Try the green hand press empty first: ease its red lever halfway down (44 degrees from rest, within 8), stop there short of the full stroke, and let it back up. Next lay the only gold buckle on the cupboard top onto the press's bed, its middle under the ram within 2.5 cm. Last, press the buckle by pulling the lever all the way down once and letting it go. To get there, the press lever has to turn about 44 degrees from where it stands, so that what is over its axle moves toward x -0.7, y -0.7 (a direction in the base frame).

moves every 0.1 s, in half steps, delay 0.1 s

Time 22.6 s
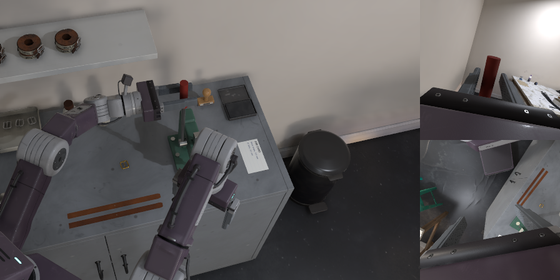C559 R517753356500600500412500548110e495719307 L513780457597500526526489404045e426750387

R522544548504500491500
R531560564505500486500
R536576577507498483500 L500498497
R536586584508496481500
R530592585510494480500
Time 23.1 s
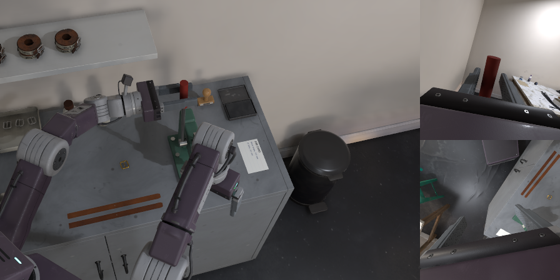C559 R525767370509600502412507548110e496722313 L513780457597500526526489404045e426750387

R526594585512490479500
R520596583514486480500
R511600581513484482500
R500604576514480483500
R489606573515476486500
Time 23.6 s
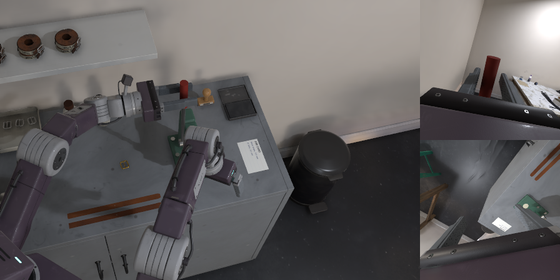C559 R531793393525596511410519540110e496727324 L513780457597500526526489404045e426749387

R476606569515474489500
R463606562514472490500
R449606554515468493500
R438604549517466497494
R426598545520466502500
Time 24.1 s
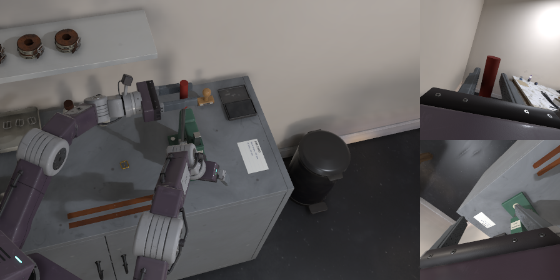C559 R525822411530591528405525520110e494734334 L513780457597500526526489404045e426749387

R414590545521464508483
R403580546523462512500
R392570548527460514464
R381554550529462518500
R373540547533462523460
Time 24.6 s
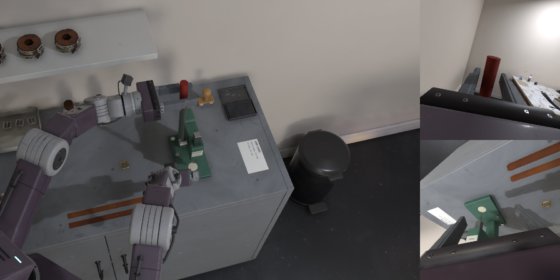C559 R502845425511585552402518492105e490744342 L513780457597500526526489404045e426749387

R366528540533460526480
R367522528531462529481
R388526526523470526500
R417536524516478519500
R450534518509488511500
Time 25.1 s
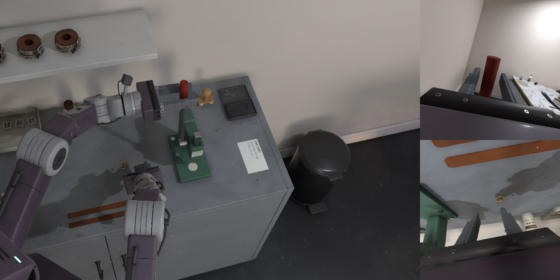C559 R470855436476567570406503465046e486757350 L513780457597500526526489404045e426749387

R476526513
R493512507
hold
R500498497502500501500
hold
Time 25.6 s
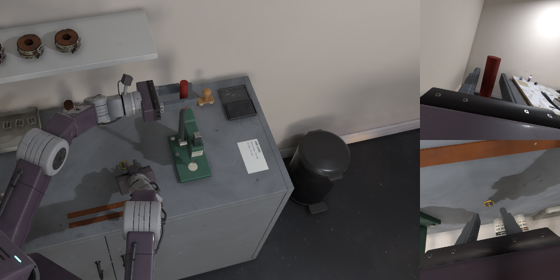C559 R463861440469563571408500460046e484766354 L513780457597500526526489404045e426749387

hold
hold
hold
R502496497
hold
R501496496
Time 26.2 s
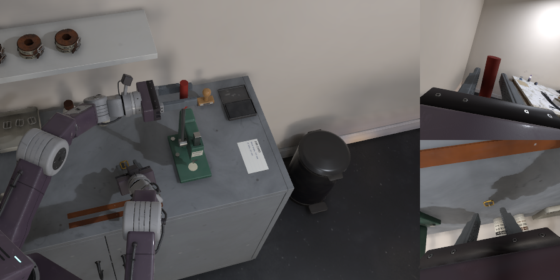C559 R463861440469563571408500460046e484766354 L513780457597500526526489404045e426749387

hold
hold
hold
R496506509
R489514522
R484522533
